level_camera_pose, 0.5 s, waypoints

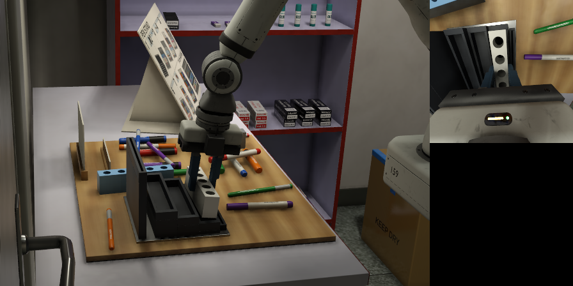R 0 553 1227, -12 99 -1, 96 12 23, 27. Base. Camera 630, 2 36 93, 100 -4 0
R500638557488599499596512523027 B500500500

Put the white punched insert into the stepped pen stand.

R499641557496600503597503524001
